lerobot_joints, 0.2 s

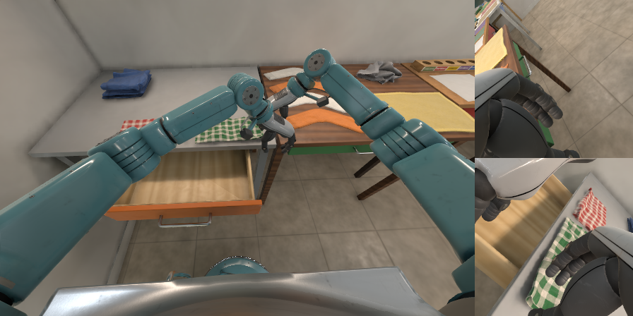R joints 76 26 -53 65 91 -84 -60, 585 -145 897, 0 0 -100, 1 100 0, 42, tips 15 18 124, 21 75 125, 4 75 125. L joints 77 -2 -67 74 75 -70 -24, 477 -142 897, 0 0 -100, 0 100 0, 42, tips 15 -19 124, 22 -75 125, 4 -75 125. Torso joints 250. Base. Head -3 54. Camera 163 -5 1294, 58 -3 -81, -5 -100 0
{"right_j1.pos": 75.6, "right_j2.pos": 26.4, "right_j3.pos": -52.5, "right_j4.pos": 65.0, "right_j5.pos": 90.9, "right_j6.pos": -83.9, "right_j7.pos": -60.1, "right_grip.pos": 44, "right_thumb_x.pos": 15.2, "right_thumb_y.pos": 18.1, "right_thumb_z.pos": 124.3, "right_index_x.pos": 21.0, "right_index_y.pos": 75.1, "right_index_z.pos": 125.0, "right_middle_x.pos": 3.8, "right_middle_y.pos": 75.2, "right_middle_z.pos": 124.9, "left_j1.pos": 76.8, "left_j2.pos": -1.6, "left_j3.pos": -67.3, "left_j4.pos": 73.9, "left_j5.pos": 74.7, "left_j6.pos": -69.8, "left_j7.pos": -23.7, "left_grip.pos": 43, "left_thumb_x.pos": 15.3, "left_thumb_y.pos": -18.5, "left_thumb_z.pos": 124.3, "left_index_x.pos": 21.6, "left_index_y.pos": -74.9, "left_index_z.pos": 125.2, "left_middle_x.pos": 4.4, "left_middle_y.pos": -75.2, "left_middle_z.pos": 124.9, "t1.pos": 250.0, "forward.pos": 0.0, "left.pos": 0.0, "turn_left.pos": 0.0, "pan.pos": -2.9, "tilt.pos": 54.4}

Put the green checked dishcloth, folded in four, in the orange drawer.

{"right_j1.pos": 75.9, "right_j2.pos": 26.0, "right_j3.pos": -52.7, "right_j4.pos": 64.3, "right_j5.pos": 90.7, "right_j6.pos": -83.9, "right_j7.pos": -60.2, "right_grip.pos": 44, "right_thumb_x.pos": 15.0, "right_thumb_y.pos": 18.3, "right_thumb_z.pos": 124.3, "right_index_x.pos": 21.0, "right_index_y.pos": 75.0, "right_index_z.pos": 125.0, "right_middle_x.pos": 3.5, "right_middle_y.pos": 75.7, "right_middle_z.pos": 124.8, "left_j1.pos": 76.7, "left_j2.pos": -1.4, "left_j3.pos": -67.2, "left_j4.pos": 73.8, "left_j5.pos": 75.0, "left_j6.pos": -69.8, "left_j7.pos": -24.1, "left_grip.pos": 43, "left_thumb_x.pos": 15.3, "left_thumb_y.pos": -18.3, "left_thumb_z.pos": 124.3, "left_index_x.pos": 21.5, "left_index_y.pos": -74.9, "left_index_z.pos": 125.2, "left_middle_x.pos": 4.4, "left_middle_y.pos": -75.2, "left_middle_z.pos": 124.8, "t1.pos": 250.0, "forward.pos": 11.3, "left.pos": 19.5, "turn_left.pos": 0.0, "pan.pos": -2.9, "tilt.pos": 54.3}
